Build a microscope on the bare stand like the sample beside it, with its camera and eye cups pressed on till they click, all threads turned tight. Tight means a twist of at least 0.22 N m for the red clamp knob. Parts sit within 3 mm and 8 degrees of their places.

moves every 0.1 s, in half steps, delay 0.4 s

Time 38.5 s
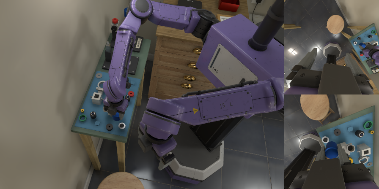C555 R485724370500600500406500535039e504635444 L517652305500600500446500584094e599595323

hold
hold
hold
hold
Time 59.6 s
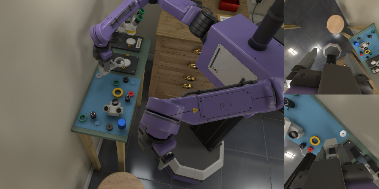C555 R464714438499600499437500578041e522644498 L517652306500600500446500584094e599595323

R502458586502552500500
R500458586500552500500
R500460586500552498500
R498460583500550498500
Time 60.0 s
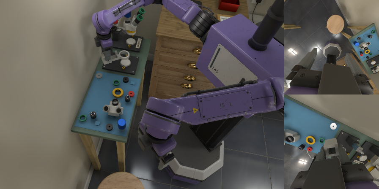C555 R465707452500600499462501593041e530650506 L517652306500600500446500584094e599595323

R497464577500548498500
R497470567500542498500
R500478553500534500500
R499494535502522500500
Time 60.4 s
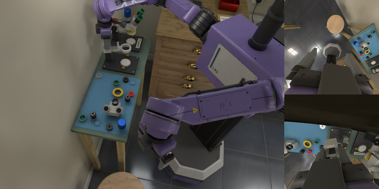C555 R465701465499600499490501599041e536656510 L517652306500600500446500584094e599595323

R500508520
R500512508
hold
hold
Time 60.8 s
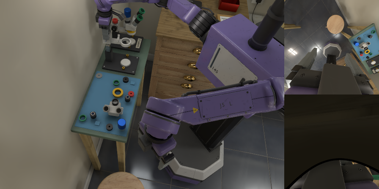C555 R465696476500600499514501599041e539658512 L517652306500600500446500584094e599595323

hold
hold
hold
hold
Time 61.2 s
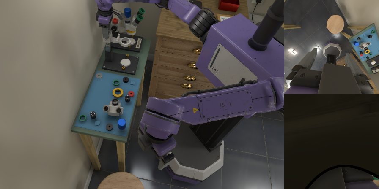C555 R464698479499600500519500598041e540659512 L517652306500600500446500584094e599595323

R502506498500500498500
R503516496
R503530496
R500538498
R500540500
R502538500
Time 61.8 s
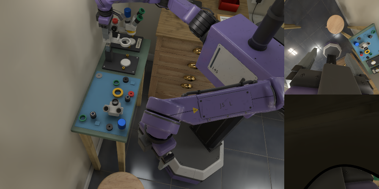C555 R465698479500600500519500598041e540659512 L517652306500600500446500584094e599595323

R502542500
R502548498
R502550498
R502548498
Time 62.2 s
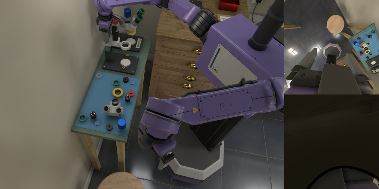C555 R464705479500600500519500598041e541660512 L517652306500600500446500584094e599595323

R502538500
R502528500
R502516500
hold
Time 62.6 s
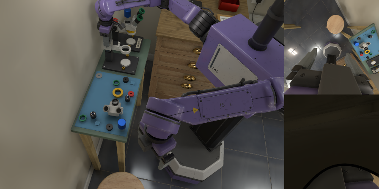C555 R464712478500600500519500598041e541661513 L517652306500600500446500584094e599595323

hold
hold
hold
R500498500
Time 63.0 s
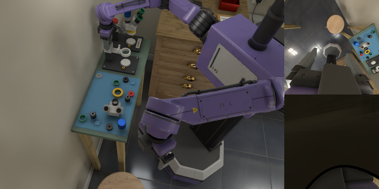C555 R464717479500600500519500598041e541661513 L517652306500600500446500584094e599595323

hold
hold
hold
R500500500500500500510
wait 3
R502492500
R502474500
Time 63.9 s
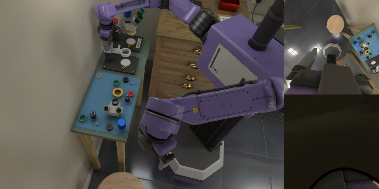C555 R464717479500600500519500598051e541661513 L517652306500600500446500584094e599595323

R503452496
R502430492
R499428475
R495452440502500502500
R490486406501500504500
R485516385501500506500
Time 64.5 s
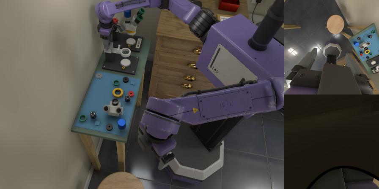C555 R465714479500600500519500598051e541661513 L517652306500600500446500584094e599595323

R482542382500500508500
R477568396500500508500
R473592417500500508500
R468612445500500508500
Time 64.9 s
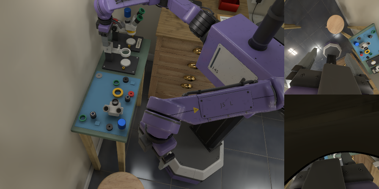C555 R464705471499600500519500598051e538657511 L517652306500600500446500584094e599595323

R466622465500498508500
R467622479500498508500
R474610489
R483588495499500506500
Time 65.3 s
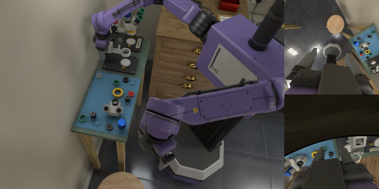C555 R461714454495600501519499598051e528649505 L517652305500600500446500584094e599595323

R492562498
hold
R500516502
hold
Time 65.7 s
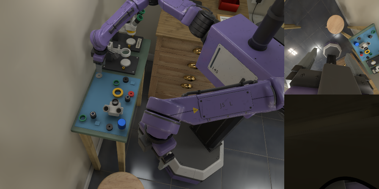C555 R455733449492600502519499598051e520646497 L517652306500600500446500584094e599595323

hold
R500500500
hold
hold
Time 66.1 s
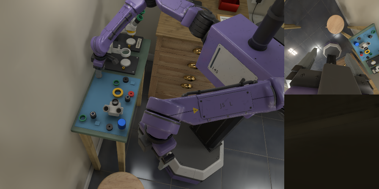C555 R454741449490600502519500598051e518646494 L517652306500600500446500584094e599595323

R500510500
R500520500
R498534500
R498540500
R498538500
R500530500
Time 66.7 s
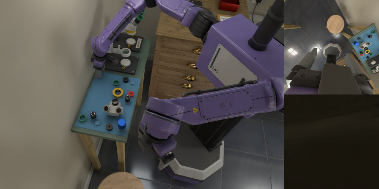C555 R454741449490599502519500598051e518646494 L517652305500600500446500584094e599595323

hold
R500508500
hold
hold
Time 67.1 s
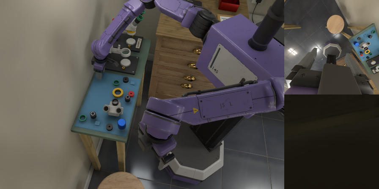C555 R454747449490600502519500598051e516647491 L517652305500600500446500584094e599595323

R500500500500498500500
hold
hold
hold
R500500500500500500497
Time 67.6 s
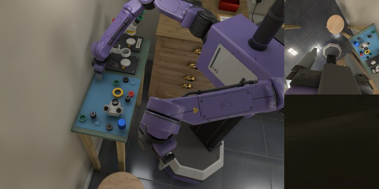C555 R454749449490599502519500598051e515647490 L517652305500600500446500584094e599595323

hold
R500500500500500500497
hold
R500500500500500500497
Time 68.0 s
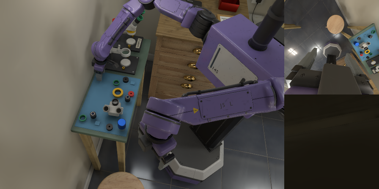C555 R454749449490600502518500598051e515647490 L517652305500600500446500584094e599595323

hold
R500500500500500500497
hold
R500500500500500500497
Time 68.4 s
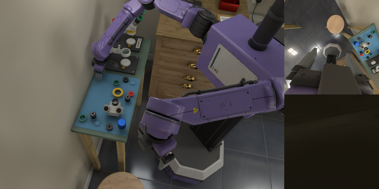C555 R454749449490600502518500598045e515647490 L517652305500600500446500584094e599595323

hold
R500500500500500500497
hold
hold
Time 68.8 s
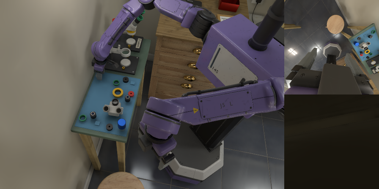C555 R454749449490600502518500598039e515647490 L517652305500600500446500584094e599595323

hold
R509498494
R521494488
R534494480500502500500
R543496478
R543502480
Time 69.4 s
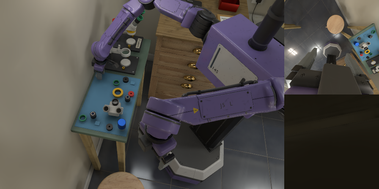C555 R454749449490600502518500598036e515647490 L517652305500600500446500584094e599595323

R532504482e506504509
R518504489e503506505
hold
hold
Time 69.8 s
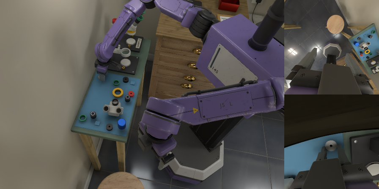C555 R459749446490600502519500598036e516647491 L517652305500600500446500584094e599595323

hold
R502500500500500500511
hold
hold
